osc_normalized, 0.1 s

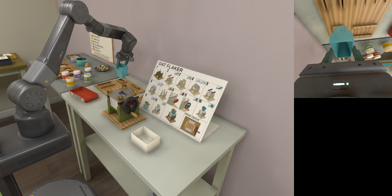R 686 208 1012, 2 50 -87, -100 4 0, 57. Base. Camera -20 -872 1431, 59 66 -47, 76 -65 2

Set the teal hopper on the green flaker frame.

[-0.071, -0.111, 0.069, 0.000, 0.000, 0.000, 0.04, 0.000, 0.000, 0.000]
